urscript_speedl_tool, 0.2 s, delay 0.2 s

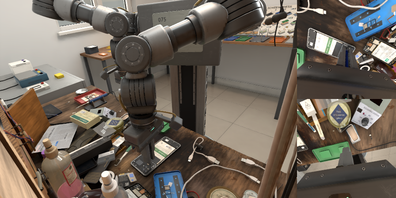R -108 333 635, 0 100 0, -68 0 73, 0. L -41 378 367, 0 100 0, -58 -1 -81, 8. Base. Camera 425, -5 47 88, 99 11 0

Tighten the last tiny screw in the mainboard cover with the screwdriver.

speedl(in_tool([0.000, 0.000, 0.000, 0.00, 0.00, 0.00]), a=5) # right
rq_move(255) # right
speedl(in_tool([0.013, 0.003, 0.002, 0.01, -0.01, -2.13]), a=5) # left
rq_move(255) # left
set_base([0.000, 0.000, 0.00])
